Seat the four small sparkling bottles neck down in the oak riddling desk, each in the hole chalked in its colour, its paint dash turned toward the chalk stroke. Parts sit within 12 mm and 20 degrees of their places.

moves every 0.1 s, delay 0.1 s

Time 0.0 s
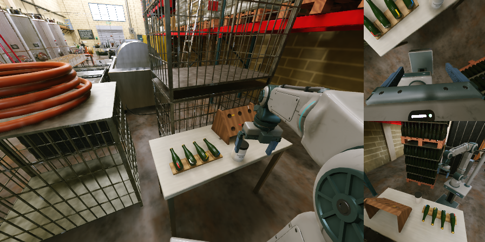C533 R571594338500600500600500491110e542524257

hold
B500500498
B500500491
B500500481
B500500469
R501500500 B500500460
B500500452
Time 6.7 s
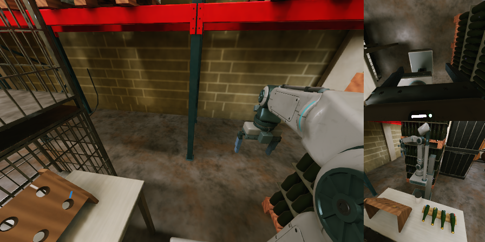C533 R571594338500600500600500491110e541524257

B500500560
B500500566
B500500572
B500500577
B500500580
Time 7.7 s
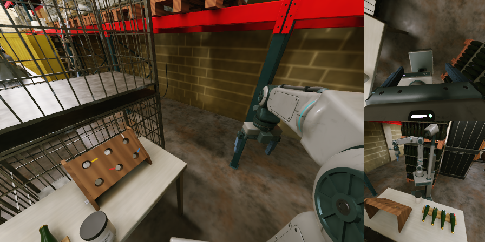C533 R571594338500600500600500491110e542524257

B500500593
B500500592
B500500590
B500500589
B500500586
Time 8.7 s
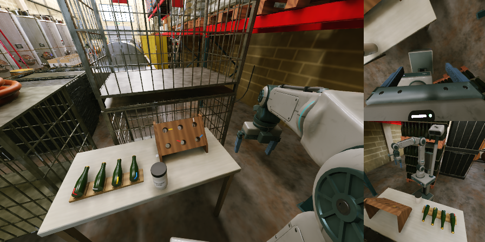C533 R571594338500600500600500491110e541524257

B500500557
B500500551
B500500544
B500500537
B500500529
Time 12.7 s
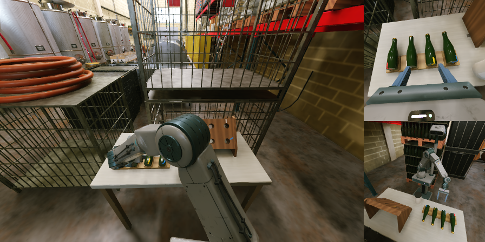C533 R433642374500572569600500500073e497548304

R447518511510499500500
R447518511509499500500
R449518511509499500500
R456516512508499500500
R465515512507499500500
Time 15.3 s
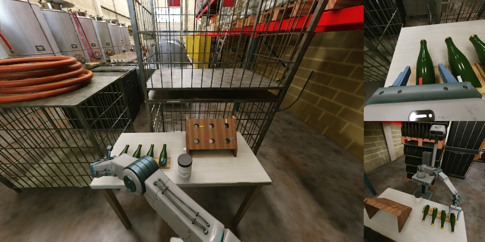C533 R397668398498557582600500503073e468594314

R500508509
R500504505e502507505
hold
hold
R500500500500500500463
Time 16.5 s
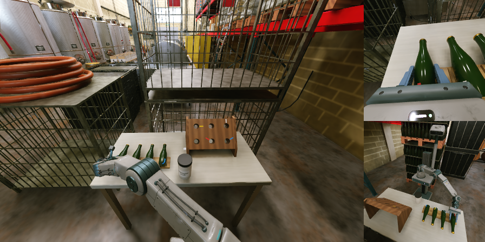C533 R397669400498557582600500503051e468597315

R511469499499499499500
R521462498498499498500
R535462496496499496500
R546466495494499495500
R554473494493498494500
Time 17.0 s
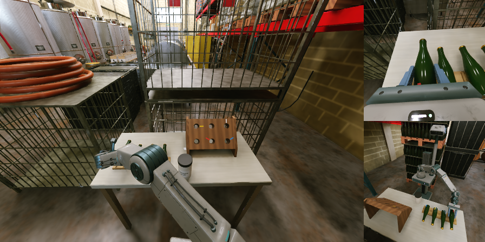C533 R410653399499562579600495505051e479576316

R556477493493498493500e540454501
R558480493493498493500
R559481493493498493500
R559481493493498493500
R559482493493498493500
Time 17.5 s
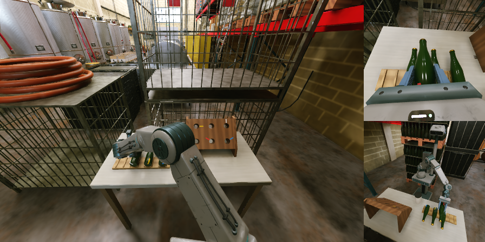C533 R441642395504571570598484512051e499554314

R558482494493498493500
R559483494493498493500
R559484495493498493500
R560485495493498493500
R560486495493498493500
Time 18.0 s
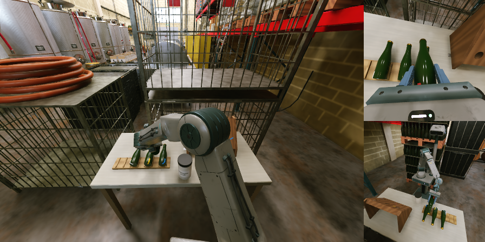C533 R468635392509578562595475517051e517541308

R561487495493498494500
R561488496493498493500
R561489497493498493500e530488486
R560489497493498493500e528489486
R561490497493498493500
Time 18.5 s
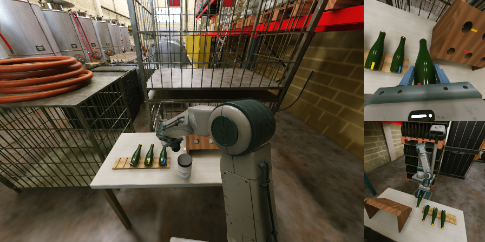C533 R498630390517583553591466525051e532533300

R562490497493497493500
R562491497493497493500
R561492498493498493500
R561492498493498493500
R561493499493498492500
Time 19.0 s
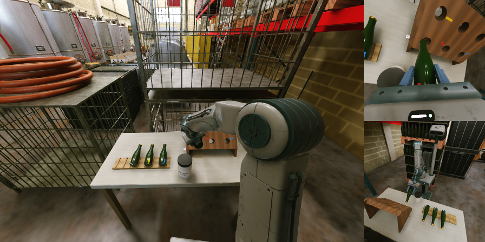C533 R532626389525587542585459534051e542530293

R560494500493497492500
R554497502494497493500
R545500504495498495500
R529503506496499496500
R515504507
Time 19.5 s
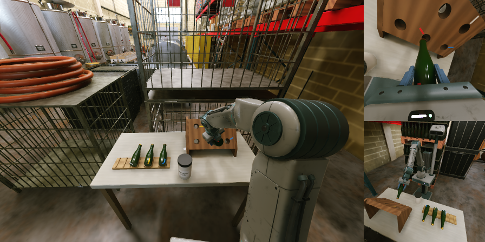C533 R553625390532588535579455541051e548531294

R504503506
hold
R500499500
hold
hold
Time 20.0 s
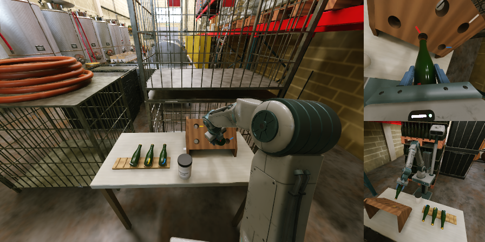C533 R555626391533588534579455541051e548532296

hold
R501505503
R503511507
R504516511500500499500
R504516512
R502515512
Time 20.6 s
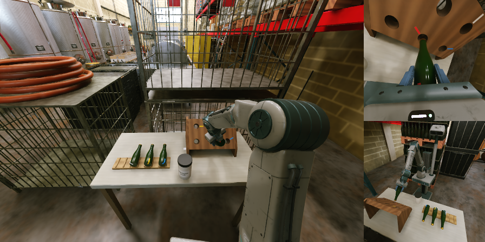C533 R556632395533588534579454541051e549534302

R501514514
R500515517e505513521
R499517520
R499518523
R499519524
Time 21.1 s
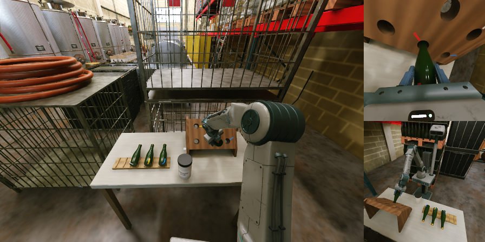C533 R556640404533588534579454541051e551541313

R499517520
R499513516
R499508512
R499506509
R500504505
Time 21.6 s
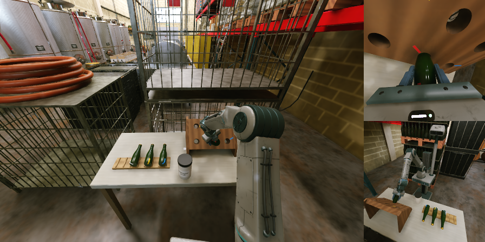C533 R556647413533588534579454541051e551547321

R499501501
hold
hold
R499501500500500500523
R499500500
R499500499
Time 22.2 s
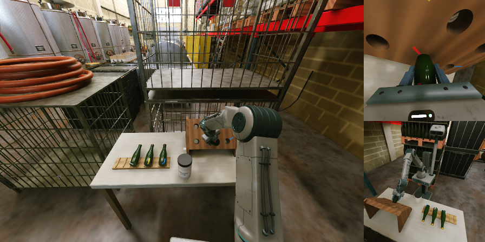C533 R555647413534588535579454541071e550547321

R500497497
R497492495500499501500
R492486493501497502500
R483482491503492503500
R475481489504488505500
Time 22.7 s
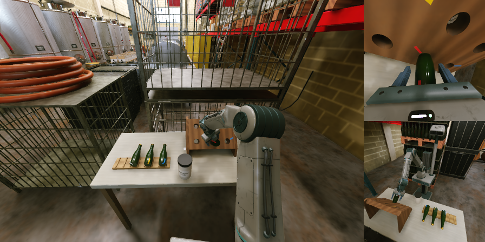C533 R553643411531588536578455543074e550544316

R469484489505484506500
R467488490505483508500
R464490491505482509500
R463490491505483511500
R459490490505483512500
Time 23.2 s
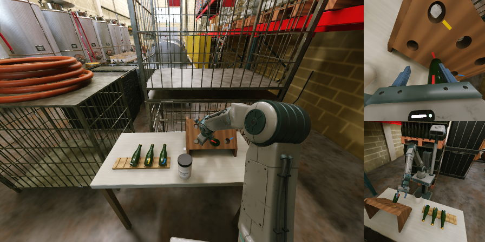C533 R537636406508587549569459560074e553537306

R455490489505484513500
R449489487504486515500
R444490484504489517500
R441495481503495519500
R441501480502500519500
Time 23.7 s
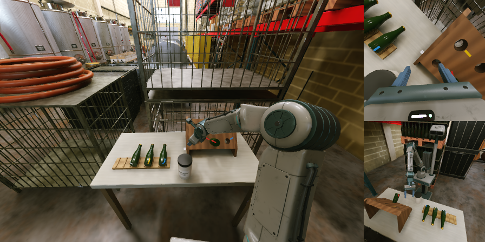C533 R509632398472579555563472572074e558536302

R449506482502504516500
R458509485502507512500
R464509487501509510500
R469509489501510508500
R476509492502510506500
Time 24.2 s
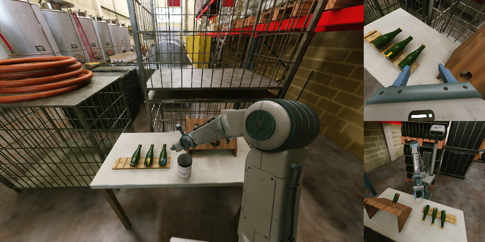C533 R490635391462571560575485565074e540533300

R478508493502511505500e460500494
R477509494502513506500e462503496
R476513493502517506500e457506495
R476516493502519506500e451509494
R478517493503520505500e451511494
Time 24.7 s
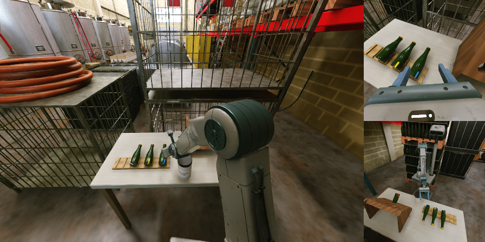C533 R478640387471565570589492545074e518535297

R482516495503520505500e454514495
R485518495504520504500
R487517497503519504500
R490517499503516504500
R493514502502512503500
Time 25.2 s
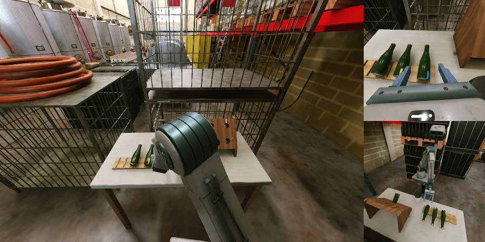C533 R469649386492559581599499510074e498543296

R497513504502508502500
R498508504501505501500
hold
hold
hold
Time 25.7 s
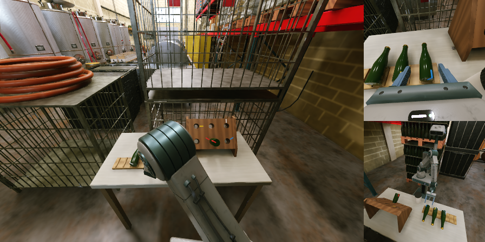C533 R468653387498557582600500502074e493546297

hold
R501507505
R501515511
R501525519500499499500
R501528524
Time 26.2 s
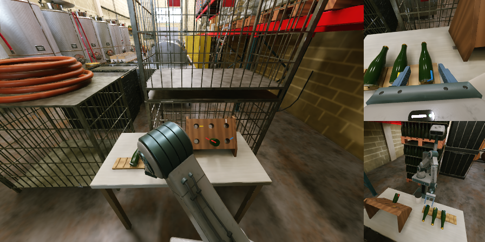C533 R468658391498557582600500503074e491551302

R501527524
R500523522
R499517516
R500512511
R500506505
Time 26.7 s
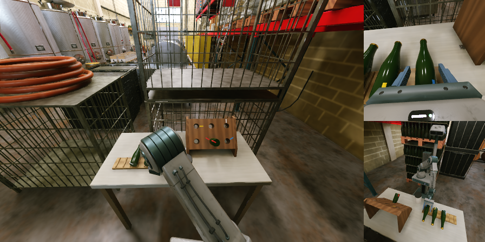C533 R468669401498557582600499503074e488561311

R500502502
hold
R500499500500500500462
hold
R500500500
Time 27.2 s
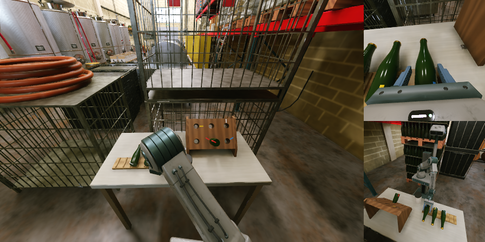C533 R468670401498557582600499503051e488561312

hold
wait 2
R500492500
R500482500499500500500
R500467499499499501500
R500458496498499501500
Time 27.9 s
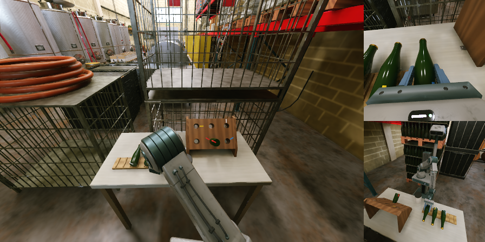C533 R468663401497558581600500504051e490557309

R503451493497498502500
R506449490495498502500
R518454491494497502500
R528460492494497503500
R541468495494498502500
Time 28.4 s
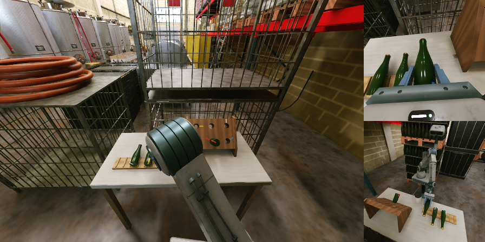C533 R474641397491565576600504508051e502540296

R549472497495499502500
R553477498494499502500
R556480499494500502500
R556482498494500502500
R555484497494500502500
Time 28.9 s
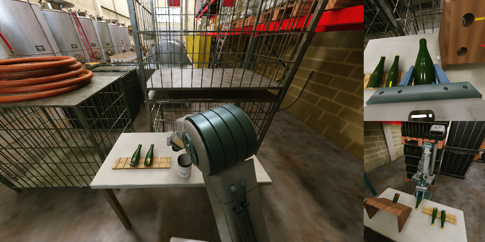C533 R497630396488571569599508509051e520531289

R557485497494501502500
R557486497493501502500
R556486497492502502500
R556485499492502503500
R556485500492503503500
